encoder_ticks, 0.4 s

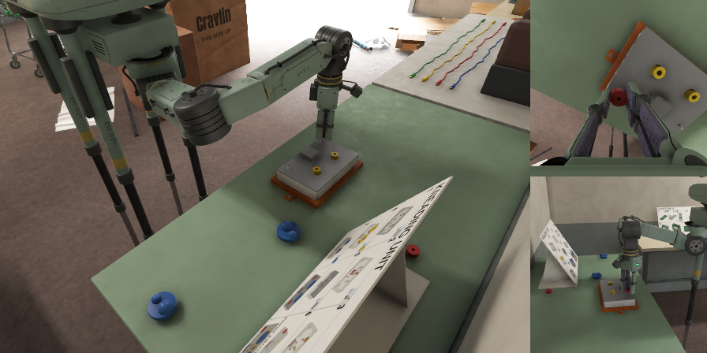R joints 22 102 -78 103 105 -98 -128, 637 251 88, 0 0 -100, 52 -85 0, 25. Torso joints 620. Base. Camera 1060 -445 622, -52 54 -66, 74 67 -3
2297,3210,1159,3223,3238,929,595,25,620,0,0,2048

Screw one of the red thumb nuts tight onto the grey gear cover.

2297,3208,1157,3224,3236,930,596,15,620,0,0,2048
